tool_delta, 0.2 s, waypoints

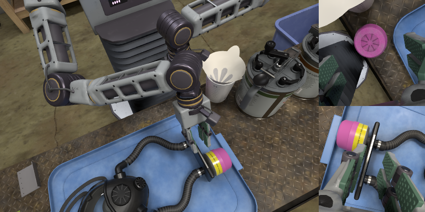R 61 561 199, 16 91 -38, -91 -1 -41, 30. L 40 574 428, 14 99 3, 18 0 -98, 99. Camera 720, -8 87 49, 100 9 0

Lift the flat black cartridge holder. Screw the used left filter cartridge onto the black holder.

R497497510 L501498513
